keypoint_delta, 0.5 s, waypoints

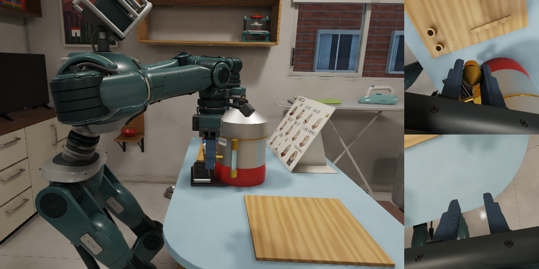R 26 237 697, 0 100 -1, -13 -1 -99, 34. L 125 222 1256, 0 100 0, 80 0 -60, 24. Base. Camera 428, 0 24 97, 100 -2 0

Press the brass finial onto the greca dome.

R500500500 L517395374493499506507499495 B500500500
